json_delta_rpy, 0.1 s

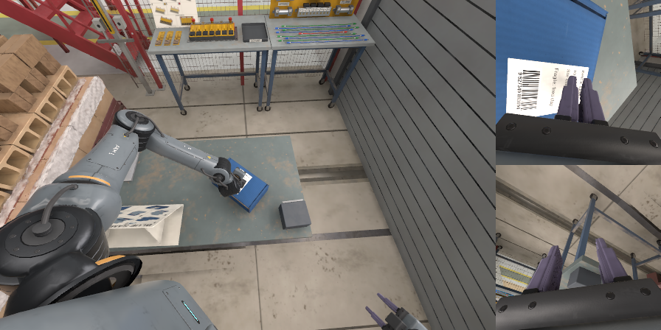R 389 -377 148, 29 34 -90, -96 10 -27, 50. L 455 313 107, 54 29 -79, 82 4 57, 8. Base. Head 41 62. Camera 208 43 892, 35 31 -88, 66 -75 0

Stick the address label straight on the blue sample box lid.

{"left": {"position": {"x": 4.4, "y": 0.3, "z": -5.7}, "grip": 0.10}}
